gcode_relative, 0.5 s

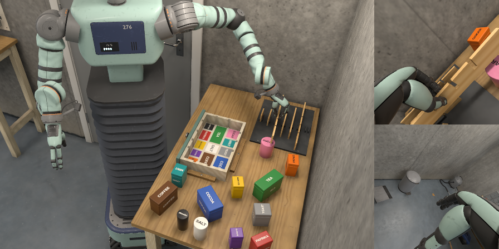R 426 -192 265, 0 0 -100, 100 0 0, 81, tips 13 -10 103, 18 89 104, 3 90 105. L 122 648 122, 0 0 -100, -43 -90 0, 2, tips 13 -31 104, 18 -46 106, 3 -46 106. Base. Camera 1251 150 1136, -73 6 -68, 8 100 1

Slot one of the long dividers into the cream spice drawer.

T2 G91 G1 X15.0 Y-117.3 Z0.3 A0.0 B0.0 C0.0 S0.5
